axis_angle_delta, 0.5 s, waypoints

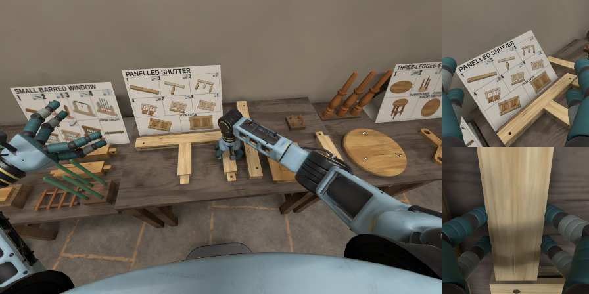R 513 -79 29, 0 0 -100, -1 100 0, 48, tips 18 -32 130, 19 33 131, -19 33 131, -19 -32 131. L 436 317 361, 80 -60 -7, -60 -76 -25, 112, tips 19 66 131, 19 -66 131, -19 -66 131, -19 66 131. Base. Camera 124 -6 676, 56 -6 -83, -10 -100 0

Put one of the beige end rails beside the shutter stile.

right position: 1.2 0.0 0.0; rotation: -0.15 0.34 -0.93 0.1; gripper: 3.4; thumb: 0.0 2.5 -0.8; index: 0.1 -4.0 -1.6; middle: 0.1 -3.9 -1.6; ring: 0.1 3.8 -1.5
left position: 0.0 0.0 0.0; rotation: 0.68 -0.73 0.03 0.1
base: 0.0 0.0 0.0
